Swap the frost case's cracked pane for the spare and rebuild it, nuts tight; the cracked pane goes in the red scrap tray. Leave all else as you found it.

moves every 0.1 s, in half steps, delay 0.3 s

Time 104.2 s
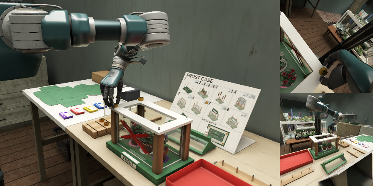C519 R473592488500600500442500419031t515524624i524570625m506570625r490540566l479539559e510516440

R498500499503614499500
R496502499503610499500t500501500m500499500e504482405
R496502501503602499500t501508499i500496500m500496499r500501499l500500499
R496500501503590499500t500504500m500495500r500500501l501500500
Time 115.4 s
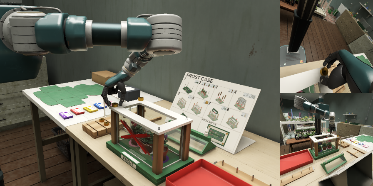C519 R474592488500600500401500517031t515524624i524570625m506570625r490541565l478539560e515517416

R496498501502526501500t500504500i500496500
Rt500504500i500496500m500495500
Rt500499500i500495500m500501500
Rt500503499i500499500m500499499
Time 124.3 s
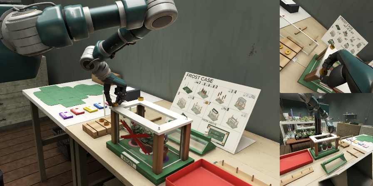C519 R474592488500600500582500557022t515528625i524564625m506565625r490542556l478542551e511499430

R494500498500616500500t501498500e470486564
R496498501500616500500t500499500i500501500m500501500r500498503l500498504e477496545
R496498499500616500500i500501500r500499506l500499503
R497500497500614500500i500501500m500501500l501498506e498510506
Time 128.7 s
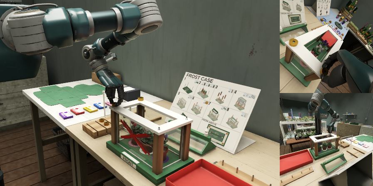C519 R474592488499600500584501445017t515531624i524562625m506564625r490542556l478542551e503505453

R498498499501386498500e522458429
R498496499500386500500e541500385
R498494499500400500500e542512375
R501492498503436499500e523506413
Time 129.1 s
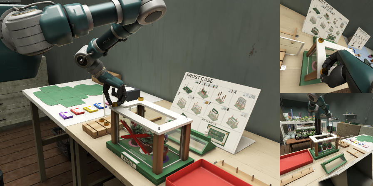C519 R474592488500600499596500528017t515530624i524561625m506563625r490542556l478542551e504496446

R497492501503470499500e509504454
R497494503502488501500
R497496501
hold
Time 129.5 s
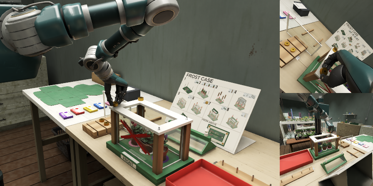C519 R474591488500600499563500577017t516530624i524561625m506563625r490542556l478542551e511496426

hold
R490478511502508501500e499500504
R477462526500516500500e496504526
R455472552500530500500
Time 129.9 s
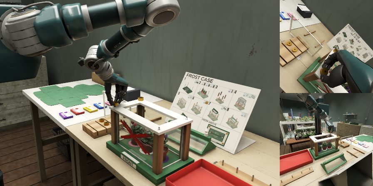C519 R474591488500600500561500579017t515530624i524561625m506563625r490542556l478542551e511497423

R438492578500542500500
R430502590500548500500
R428502590500550500500
R430502584502550501500
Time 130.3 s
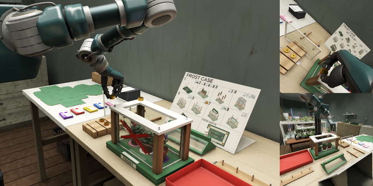C519 R468586496500600500573500568017t515530624i524561625m506563625r490542556l478542551e510498432

R432508583502550501500e428556602
R439532575502544501500
R449560563500536500500t500515496i499496499r500501500
R470586540500522500500e463660517
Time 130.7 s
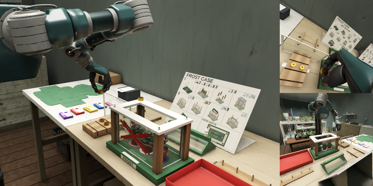C519 R453587516500600500593500536017t515530624i524561625m506563625r490542556l478542551e496505463

R488602517500510500500e484686480
R503612497e484650467
R503608497503500499500e478618465
R501608496e472612459
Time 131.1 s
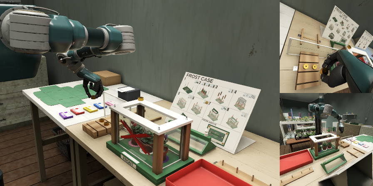C519 R444601528499600499599501514017t515531624i524562625m506564625r490543556l478542551e483527476

R501602498e468598458
R501578498e472574465
R501550498t500510497m500494498e479548474
R501522498t500503499i500499499m500498499e490524486
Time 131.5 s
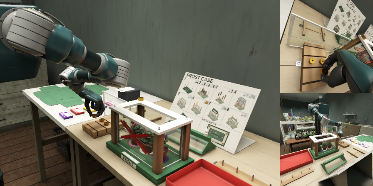C519 R444625528500600499599501512017t515531624i524562625m506564625r490543556l478542551e477556469

R501504498t500499500i500501500m500501500
R501500498500500500500t500499500i500502500m500502500
Rt500498500i500502500m500502500
Rt500498500i500503500m500502500
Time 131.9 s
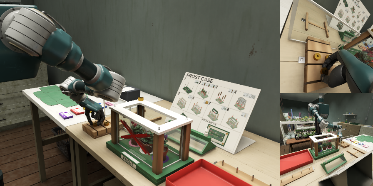C519 R444634528500600500599500513018t514530624i524562625m506564625r490543556l478542551e472567464

R498498499t500494500i500506500m500505500r500499501l500499501
Ri500506500m500505500r500500503l500500503
Rr500498506l500499504
R498494499r500499504
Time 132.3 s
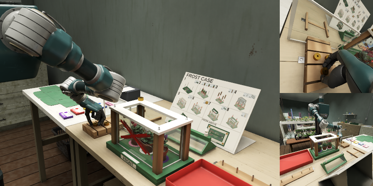C519 R444634528500600499599500513024t514528624i524565625m506567625r490543556l478542551e473568464

R498468499t501499500r500497504l501498505
R499442497500506500500r500498504l501498503
R499424497500528500500l501499503
R498416499500550500500e498446544
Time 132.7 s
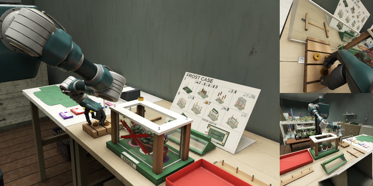C519 R444632528500600499599500513033t514523624i524571625m506571625r490541561l478541555e473567464

R495416503500566500500r500501501l500500501e503392573
R497420503500580500500r500501501e497368579
R498422499500590500500e490380562
R499420497500598500500l501500501e488398542
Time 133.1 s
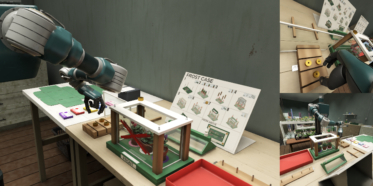C519 R444616528499600500599501487034t515522624i524571625m506571625r490539565l479539559e474561469

R504422495499602502500e496420524
R513430494499604502500e508442509
R524442491499604502500e524466491
R539456485500604500500e542484474
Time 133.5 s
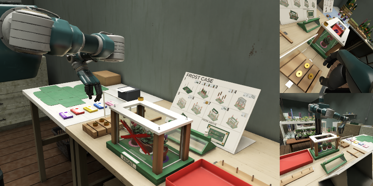C519 R444601528500600500575500434034t515522624i524571625m506571625r490540566l478539559e473535482

R553470480500604500500i500501500e561492455
R565484477502602501500
R574492474502602501500e578498429
R577498473499602502500e577490422
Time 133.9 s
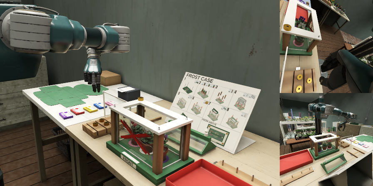C519 R451588526500600500497500400034t515522624i524571625m506571625r490540566l479539560e478527480

R577498473500602500500
R577500473500602500500
R577500473502602501500t500499500m500501500
R578500473502602501500
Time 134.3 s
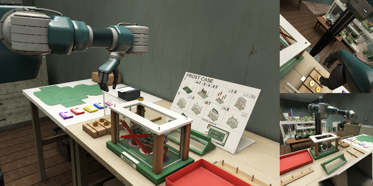C519 R468586521500600500428500431034t515522624i524572625m506571625r490540566l479539560e495525465

R578498475500602500500
R576500475500602500500
R569500477500596500500
R554504482500582500500
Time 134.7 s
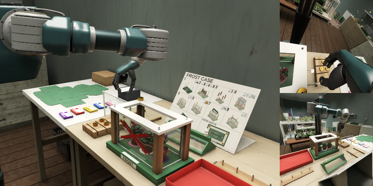C519 R485586515500600500400500501035t515522624i524572625m506572625r490540566l479539560e509526442

R537506489501560498500
R516504497501530498500
hold
R496498501500500500500
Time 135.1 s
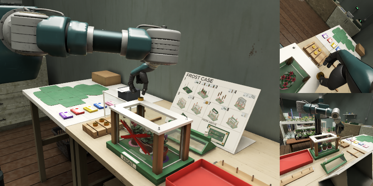C519 R500587510500600500422500563035t515522624i524572625m506572625r490540566l479539560e514525420

hold
hold
hold
R497524501t500503500i500497500m500497500e497506508
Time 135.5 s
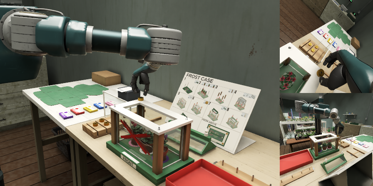C519 R501587510500600500427500569035t515522624i524572625m506572625r490540566l479539560e514524416

R497542501t500504500i500499500m500499500l500500499
R497534501t500502500m500499500l500500499
Rt500504500i500496500m500496500l500500499
Rt500504500i500496500l500500501
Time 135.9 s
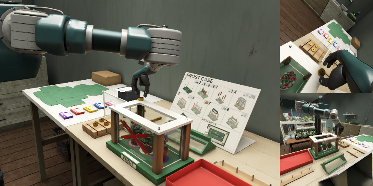C519 R501590510500600500427500569033t515523624i524570625m506571625r490540566l479539560e514525416

Rm500496500l500500501
Rt500504500i500496500m500496500
Rt500504500m500496500
Rt500499500i500496500m500496500
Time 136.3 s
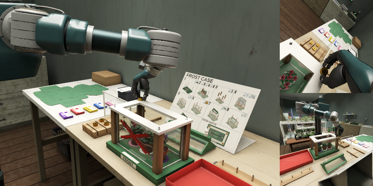C519 R501593510500600500427500569025t515527624i524567625m506567625r490540566l479539559e514526417

Ri500501500m500498500
Rt500505499i499499500l501500499
R497500501t501510498i499497499m500497499r500500497l501500497
Rt501512497i499495499m500496498
R495498503t500508498i500496499m500497498r500500497
Rt500508498i500495499m500496498r500500497l501500497
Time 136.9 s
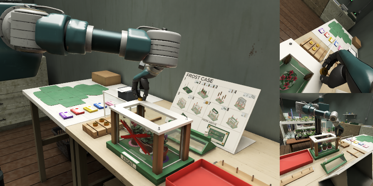C519 R501593510500600500427500569022t515528624i524565625m506564625r490540566l479539560e514526417

hold
Rt501513496i499493498m500494498r500500497
R496498501500498500500t501517495i499492498m500493498r500500497l500500498
R496498501500472500500t501518495l500500498
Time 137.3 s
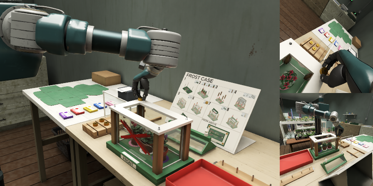C519 R501593510500600500427500569019t515530624i524564625m506563625r490540562l479539556e514526417

R496500501500428500500t502519494i498492497m500493497r500501497l500501498
R496500501500398500500i498491497
R496500501498388499500t502520493i498490496m500492496l500501499
R494498500498386499500i499490497r500501499l500501499
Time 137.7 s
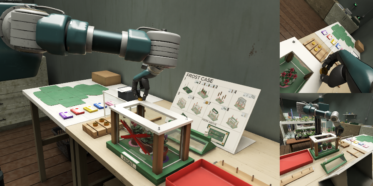C519 R501593510500600500417500556017t515531624i524564625m506562625r490540559l479539553e514527419

R494498500498384499500
R494498500498384499500t500521493m499493497r499501499l500501499
R494498500499386497500
R494498500499386497500e466476564
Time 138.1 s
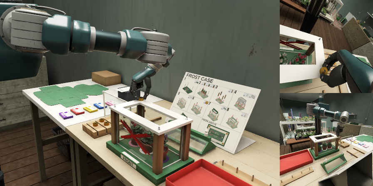C519 R501593511500600501403500477017t516531624i524564625m506562624r490541557l479541552e508529440

R496498501499384497500i498489497r500502499e473460550
R496498501498384499500
R496498501498386499500
R496498501499386497500
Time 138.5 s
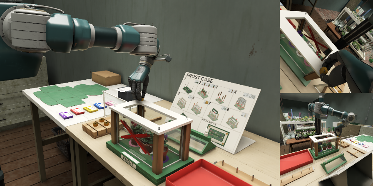C519 R501593511500600501454501411017t517531624i524564625m506562624r490542556l478542551e501525457

R497498501501384498500t499519493i498487496
R497498501501384498500
R497498501501386498500
R497498501501386498500
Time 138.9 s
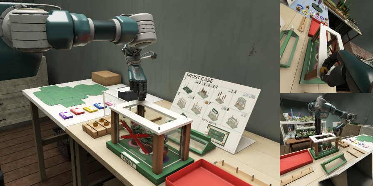C519 R501593511499600500538500407017t516532624i524565626m506563625r490543556l478542551e499517460

R499498502500386500500
R499498502500386500500
R499498502501386498500
R497498503501386498500
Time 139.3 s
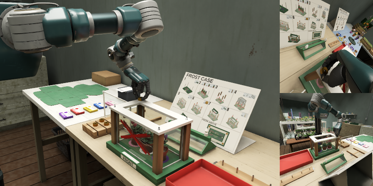C519 R501593510500600500595500469017t514532624i524564625m505563625r490543556l478542551e504508452

R497498503500386500500t504520493i499490496
R497498501500412500500t502510497i499495498m500496498
R497498501500458500500t500501500i500501500m500501500e509502461
Rt499499500i500501500
